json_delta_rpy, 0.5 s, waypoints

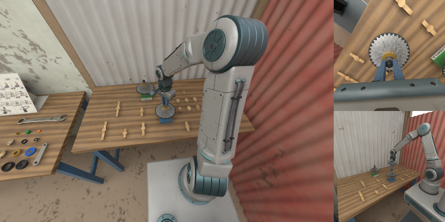R 490 93 172, 0 0 -100, 72 70 1, 16. Base. Head -7 52. Camera -2 141 732, 61 -7 -79, -12 -99 0

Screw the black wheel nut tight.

{"arm": {"position": {"x": 0.0, "y": 0.1, "z": -1.1}, "rotation": {"roll": 0.2, "pitch": 0.2, "yaw": -61.6}, "grip": 0.00}, "base": {"forward": 0.1, "left": 0.0, "turn_left": 0.0}}
